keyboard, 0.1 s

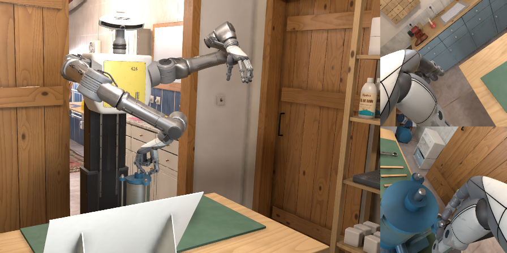R -149 443 1535, 0 100 0, -95 0 30, 8, tips 17 33 123, 18 68 124, 7 47 80, -11 43 71. L 202 73 1780, 0 100 0, -56 0 83, 104, tips 9 10 133, 25 -112 135, 7 -113 135, -11 -113 131. Base. Camera 626, 1 16 99, 100 -4 0

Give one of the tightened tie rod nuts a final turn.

R> x6 thumb 0 3 0 index 1 -2 0
